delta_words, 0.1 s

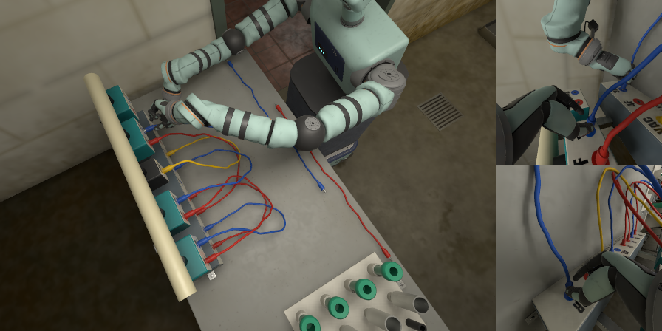R -326 847 471, -74 66 -11, 46 39 -80, 6, tips 15 26 103, 15 52 105, 5 36 58. L -295 697 385, -64 71 -29, 50 10 -86, 11, tips 14 -23 105, 13 -56 105, 5 -37 59. Base. Camera 912, -2 94 34, 100 2 0

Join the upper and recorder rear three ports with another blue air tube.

R right 2 up 18 away 1 open 6t498497501i498504501m500500503 L right 2 up 18 away 2 open 1t499501500i500499500m500500501 B500500500
